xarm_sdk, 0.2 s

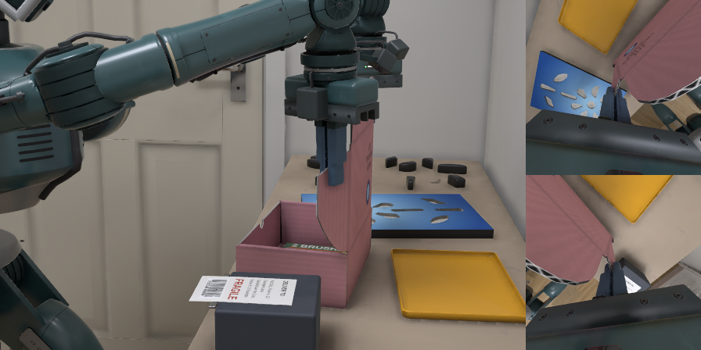R 600 -121 187, 3 4 -100, 90 -43 1, 2. L 586 153 189, 3 -5 -100, -84 -54 0, 2. Base. Camera 810 -1018 411, -31 92 -24, 95 32 0
right.set_servo_cartesian([600.4, -120.9, 187.1, 179.6, -3.0, 64.4])
right.set_gripper_position(18)
left.set_servo_cartesian([585.5, 153.3, 188.7, -179.8, -3.2, -57.3])
left.set_gripper_position(15)
base.move(0.0, 0.0, 0.0)

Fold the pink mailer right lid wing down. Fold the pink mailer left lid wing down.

right.set_servo_cartesian([596.6, -115.9, 188.1, 179.4, -3.5, 54.9])
right.set_gripper_position(27)
left.set_servo_cartesian([581.8, 148.2, 188.7, -179.8, -3.2, -47.8])
left.set_gripper_position(26)
base.move(0.0, 0.1, 0.0)
